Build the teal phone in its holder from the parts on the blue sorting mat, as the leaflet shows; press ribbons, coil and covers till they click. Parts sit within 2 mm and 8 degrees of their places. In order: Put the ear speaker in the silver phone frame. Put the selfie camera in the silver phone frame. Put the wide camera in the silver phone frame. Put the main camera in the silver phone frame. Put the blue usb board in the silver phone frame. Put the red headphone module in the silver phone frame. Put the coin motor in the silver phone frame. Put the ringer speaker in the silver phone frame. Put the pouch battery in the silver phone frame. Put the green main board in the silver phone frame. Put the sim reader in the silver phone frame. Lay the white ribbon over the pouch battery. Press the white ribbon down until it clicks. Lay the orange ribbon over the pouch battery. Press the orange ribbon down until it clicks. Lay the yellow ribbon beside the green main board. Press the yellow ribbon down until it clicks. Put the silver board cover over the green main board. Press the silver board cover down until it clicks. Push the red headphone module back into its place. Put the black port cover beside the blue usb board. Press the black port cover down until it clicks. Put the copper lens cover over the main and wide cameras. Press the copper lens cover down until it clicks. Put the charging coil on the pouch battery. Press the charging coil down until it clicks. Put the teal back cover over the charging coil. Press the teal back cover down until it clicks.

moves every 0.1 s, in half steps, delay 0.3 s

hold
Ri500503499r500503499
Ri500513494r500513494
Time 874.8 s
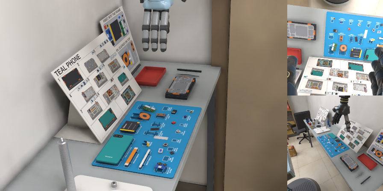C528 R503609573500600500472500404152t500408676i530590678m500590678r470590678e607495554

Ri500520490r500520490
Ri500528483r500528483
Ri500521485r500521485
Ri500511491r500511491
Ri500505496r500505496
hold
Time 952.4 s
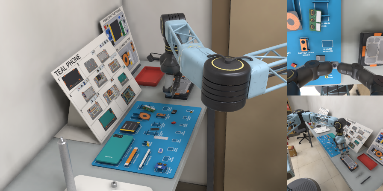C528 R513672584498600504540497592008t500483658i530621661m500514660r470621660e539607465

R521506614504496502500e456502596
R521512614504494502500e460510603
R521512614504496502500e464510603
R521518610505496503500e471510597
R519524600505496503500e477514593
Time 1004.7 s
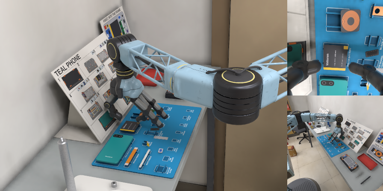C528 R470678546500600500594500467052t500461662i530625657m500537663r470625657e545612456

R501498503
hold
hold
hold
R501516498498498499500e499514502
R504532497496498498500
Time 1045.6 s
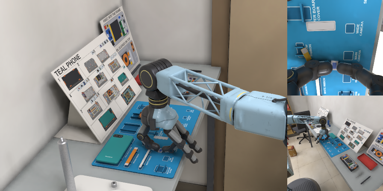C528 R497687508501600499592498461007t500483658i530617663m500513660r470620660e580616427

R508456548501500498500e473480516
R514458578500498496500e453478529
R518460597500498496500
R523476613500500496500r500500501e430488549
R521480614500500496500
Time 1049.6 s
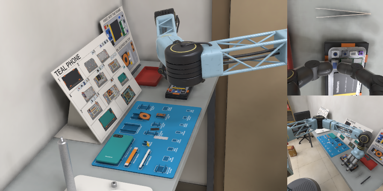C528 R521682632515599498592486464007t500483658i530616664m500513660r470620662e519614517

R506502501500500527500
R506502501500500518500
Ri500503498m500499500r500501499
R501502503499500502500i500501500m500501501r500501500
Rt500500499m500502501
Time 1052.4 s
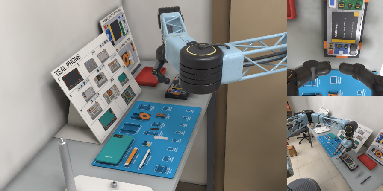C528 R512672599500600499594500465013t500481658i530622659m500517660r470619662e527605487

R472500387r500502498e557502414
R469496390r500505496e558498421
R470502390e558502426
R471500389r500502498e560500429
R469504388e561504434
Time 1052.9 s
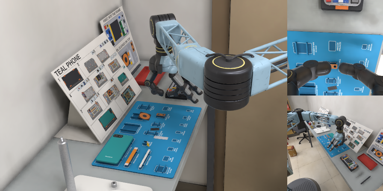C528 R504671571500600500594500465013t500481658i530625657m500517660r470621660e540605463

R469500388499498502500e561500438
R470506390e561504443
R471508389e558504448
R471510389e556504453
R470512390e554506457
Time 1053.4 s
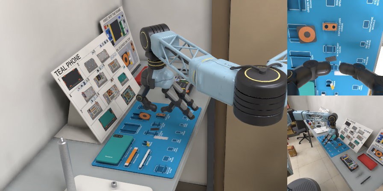C528 R497672543500600500594500466013t500481658i530625657m500517660r470625657e555606445

R470516395e549508463
R475522404e543510470
R483524430e530512479
R488524455
R493516481
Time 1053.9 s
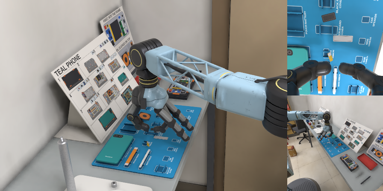C528 R489675516500600500594500466013t500481658i530625657m500517660r470625657e570608433

hold
R502500501500498500500
hold
hold
R500516500498500499500
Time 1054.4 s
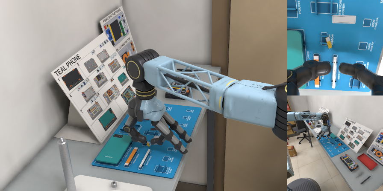C528 R487679508500600500594500466013t500481658i530625657m500517660r470625657e574610430

R502532501496498498500
R502536501e493518505
R502526501
R500516500
R500510500
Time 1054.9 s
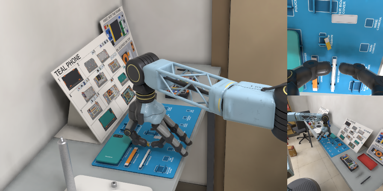C528 R488683507501600499595499468013t500481658i530625657m500517660r470625657e574611430

R499506502
hold
hold
Rt500501500m500499500
Rt500505500m500495500
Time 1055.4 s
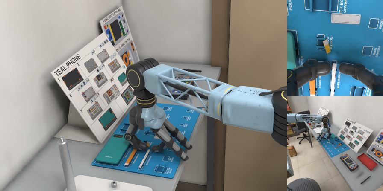C528 R488686508501600499595499468013t500481658i530625657m500517660r470625657e573613431

hold
Rm500495500
Rt500504500m500495500
Rm500495500
Rt500504500m500495500
Rt500504500m500497500
Rt500500499i500499501m500498499r500499501
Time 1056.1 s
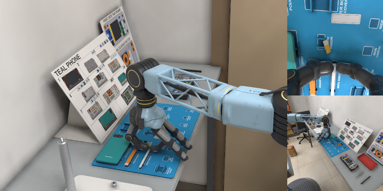C528 R488686508501600499595499468002t500485658i530625657m500511660r470625657e573613431

Ri500496503m500497498r500495504
Rt500500498i500495504r500494505
Rt500502499i500495505m500496498r500493505
Rt500503499i500493505r500494505
hold
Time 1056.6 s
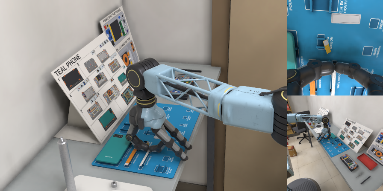C528 R488686508501600499595499468000t500487658i530623658m500509661r470623658e573613431

Ri500495503r500496503
hold
R500494500
R502482501
R505468513e494484504
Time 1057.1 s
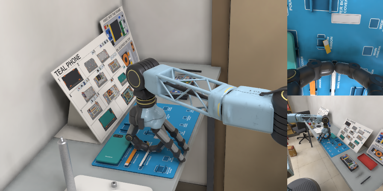C528 R488686508501600499595499468000t500487658i530614665m500509660r470615665e573613431

R512458535e488480507
R521458563e476482513
R530462585
R533472602e456486532
R537478608e449492538
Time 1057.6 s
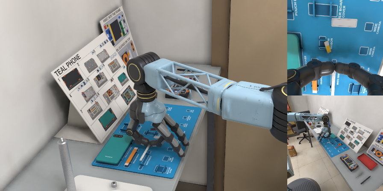C528 R488681510501600499595499468000t500487658i530613666m500509660r470613666e572610431

R540484612e446496543
R537482613e445486545
R539492614e443498550
R537490613503502499500e443494555
R539492614e439498562
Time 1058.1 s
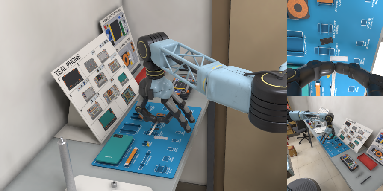C528 R497673534500600498595499468000t500487658i530613666m500509661r470613666e562606439

R539494614e439498568
R539496614e439500573
R540502612e440500580
R539498614e441498581
R539502614e442500588
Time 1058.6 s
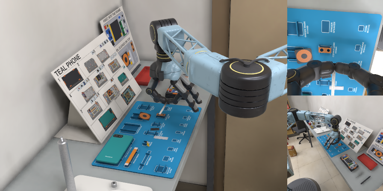C528 R506671563500600499595500467000t500487658i530613666m500509661r470613666e547604455

R539504614503500499500e447504592
R538506611e451506594
R540508612e453506602
R537508613e456504605
R539518609e462510604
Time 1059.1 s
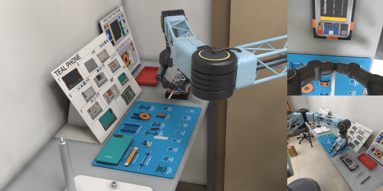C528 R516672591500600499595499468000t500487658i530613666m500509661r470613666e532604477

R537520604e468512600
R530526585e478516583
R521528559e484518557
R510522529
R503508512
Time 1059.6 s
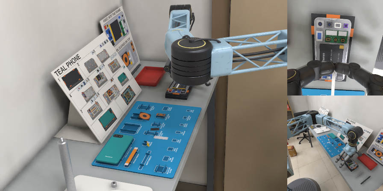C528 R525675619500600499595500468000t500487658i530613666m500509661r470613666e521605503

hold
hold
hold
R503504504499502502500
R504508506t500502499i500501500r500501499
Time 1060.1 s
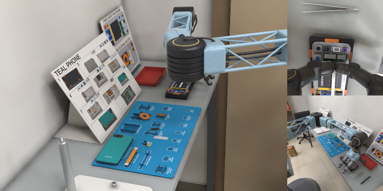C528 R528680627500600499595500468000t500487658i530613666m500509661r470613666e519608512

R502510505i500502499m500497498r500502499
R501508503i500503499r500503498
R500506500500502500500i500503498r500503498
Rt500501500i500501499m500498499
Ri500501499m500499500r500499500
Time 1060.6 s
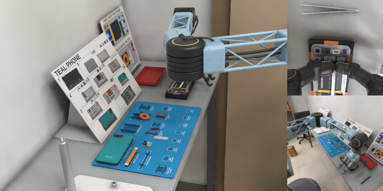C528 R529681628499600499594500467000t500487658i530614665m500509660r470614665e519608513

Rt500499500i500503498m500501500r500499501
Ri500502498r500499501
Rt500497500i500505496m500504500r500503498
Rt500494500i500506495m500507500r500506496
Rt500494500i500507494m500507500r500507494
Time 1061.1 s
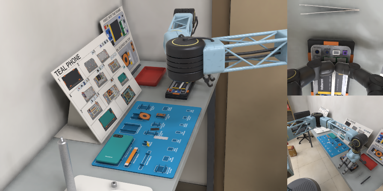C528 R529682628499600499594500466000t500487658i530614666m500509661r470615664e519608513

Ri500505495r500506495
hold
Ri500503498r500503498
hold
R500496500t500501500
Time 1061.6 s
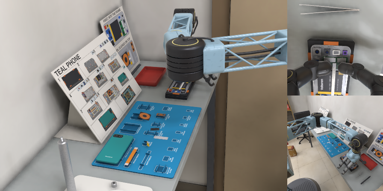C528 R529682628499600499594500466012t500481658i530622659m500516660r470622659e519608513

R500492500
R500486500r500502498
R500484500r500502498e499496502
R500488500
hold
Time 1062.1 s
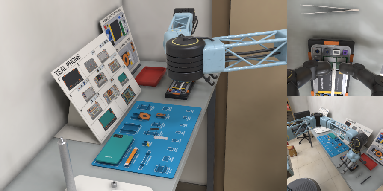C528 R529681628499600499594500466013t500481658i530625657m500517660r470623659e519608513

hold
Rr500503497
hold
R502498501498498499500
hold
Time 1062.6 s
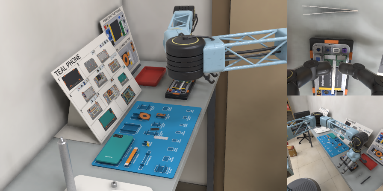C528 R529679628499600499594500466012t500481658i530625657m500517660r470623659e519607513

R499504502
R500512500
R500516500
R500512500
R500508500
hold
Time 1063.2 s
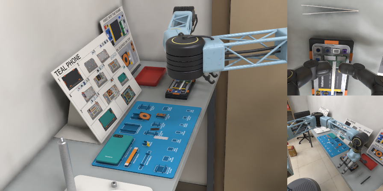C528 R529680628500600498594500467012t500481658i530625657m500517660r470622659e519607513

hold
R500500500t500502500m500498500r500502498
Rt500505500m500495500
Rm500495500
Rt500505500m500495500
Rt500504500m500495500
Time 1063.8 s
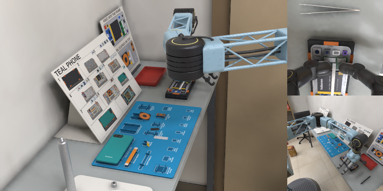C528 R529682628500600498594500467012t500481658i530625657m500516660r470622659e519608513

Rt500504500m500495500
Rt500504500
Rt500500499m500498498
Rt500500498i500496503m500497497r500500499
Ri500495505r500499501
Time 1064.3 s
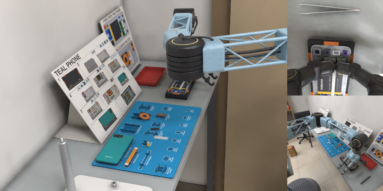C528 R529682628500600498594500467000t500487658i530625657m500510661r470621660e519608513

Rt500502499i500493505m500496499r500499501
Ri500493505
Rr500499500
R500498500i500497503
R500496500
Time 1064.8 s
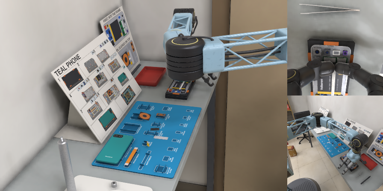C528 R529682628500600498594500467000t500487658i530620661m500509660r470619662e519608513

R500494500r500496503
R499494497
R498494495500498500500i500501499e501504494
R497496492
hold
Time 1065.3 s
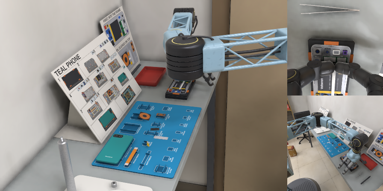C528 R529681628500600498594500467000t500487658i530614666m500509661r470617663e519607513

Ri500499500
hold
hold
R500502500
R500502500498502499500m500497498
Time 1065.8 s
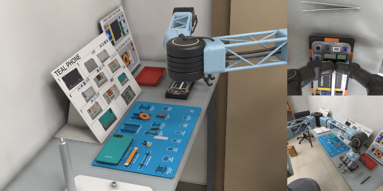C528 R528680627500600498595500468000t500487658i530613666m500509661r470613666e519608512

R500506500t500502499i500502499r500502499
R500506500i500503498r500503498
R500506500i500503498m500498498r500503498
Rt500501500m500498499
Ri500499500m500499500r500499500
Rt500499500i500498501m500500501r500498501
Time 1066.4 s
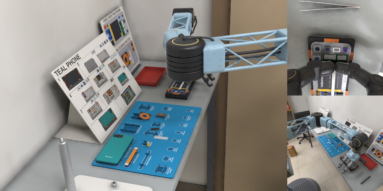C528 R528681627500600497594499467000t500487658i530615664m500509661r470615665e519608512

Ri500499501m500501500
Rt500498500m500502500
Rt500498500
Rt500496500m500504500
Rt500494500i500503498m500507500r500503498
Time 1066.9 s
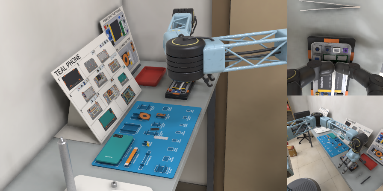C528 R528681627500600498594499467000t500486658i530615664m500509661r470615665e519608512

Rt500496500i500506495r500506495
Ri500507494m500504499r500507494
Rt500500499i500506495r500506495
Rr500505496
Ri500502498
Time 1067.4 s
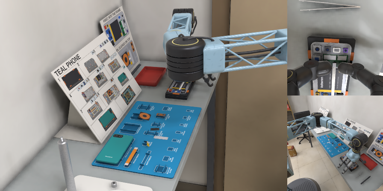C528 R528682627500600498594499467012t500481658i530619662m500516661r470619662e519608512

R500496500i500501499
R500492500
R500486500
R500484500
R500488500
hold
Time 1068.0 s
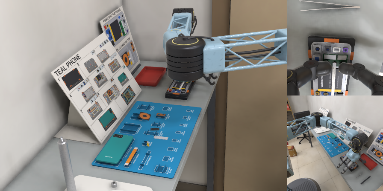C528 R528681627500600498594499467012t500481658i530624657m500517660r470625657e519607512

hold
R502502468499500493500e506514469
R503504439497500488500
R502504432497500488500e513516440
R502502454498500490500
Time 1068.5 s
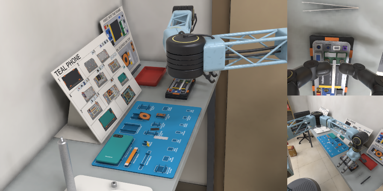C528 R528679627500600498594499467012t500481658i530625657m500517660r470625657e519606512

R502506481
R499508493
R501514498498500499500
R500516500
R500512500
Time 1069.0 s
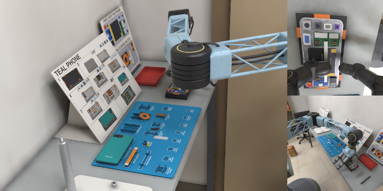C528 R529679615508600496594491467012t500481658i530625657m500517660r470625657e522609501

Rt500499501
Rt500499502
Rt500498503
hold
R501502498
R501494498t500498504
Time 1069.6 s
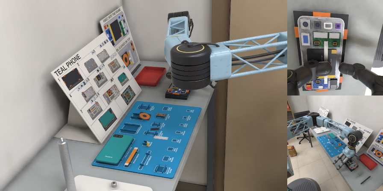C528 R529682615508600496594491467011t500482656i530625657m500517660r470625657e522609502

R501488503
R499484511499500502500t500498503
R499484535501500507500t500500499e492490530
R497486567505500513500e486488557
R498490570505500513500t500501498e486490562
R497490543502500510500
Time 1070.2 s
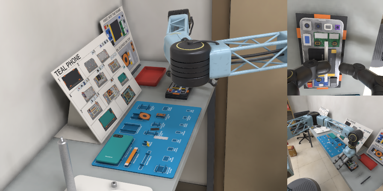C528 R529679616507600496594492467014t500480660i530625657m500517660r470625657e521607502

hold
hold
hold
R498490490500496500500
R491484478500490500500
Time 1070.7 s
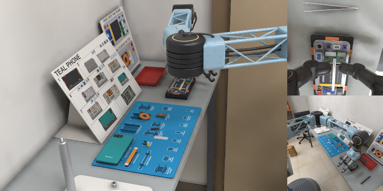C528 R528677626500600497594499467013t500481658i530625657m500517660r470625657e519605513

R484480464501478498500e508492460
R480486455501468498500e512498452
R478488449501460498500e514496447
R477492447499458497500e514498447
R473486445501454498500e518494444
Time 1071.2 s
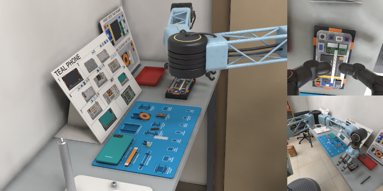C528 R526674622500600498597499477013t500481658i530625657m500517660r470625657e520603508

R472492442501452498500e520494441
R470498433499446497500e524500436
R467490426499442497500e528492432
R467498420499438497500e534500425
R461492415501434498500e538494421
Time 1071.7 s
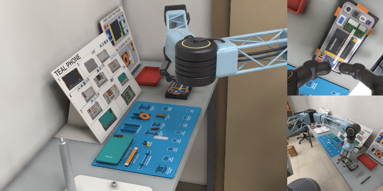C528 R519672608502600499599498516013t500481658i530625657m500517660r470625657e524603494

R460496412501430498500e541498420
R458498411501428498500e544498421
R459500409501428498500e547500425
R460498408501428498500e549500426
R460494408501426498500e551494431
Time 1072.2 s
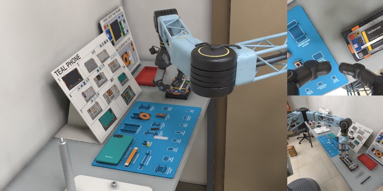C528 R510671587504600502574496567013t500481658i530625657m500517660r470625657e533602475

R461500410500426500500e551496436
R459506409502428501500e551500440
R457498409502428501500e550498442
R459500409502428501500e550498446
R461508410502428501500e547502452
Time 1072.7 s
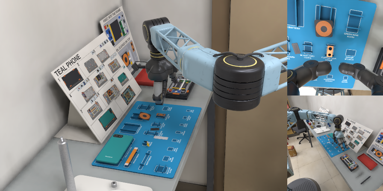C528 R500671564502600505519495598013t500481658i530625657m500517660r470625657e545602457

R461508410502430501500e545502457
R464500414502432501500e542496463
R468510423500436500500e537502469
R467510426500442500500e532502475
R469504434500446500500e526498477
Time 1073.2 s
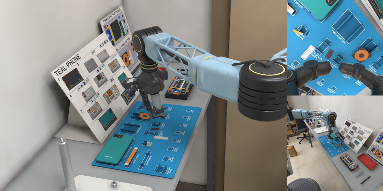C528 R490671542498600507458493590013t500481658i530625657m500517660r470625657e557602443

R473504441501450503500e523500480
R475508446499456502500e521500484
R479514448499458502500e518504486
R479516452500460500500e514508489
R479512452499462502500e514502489
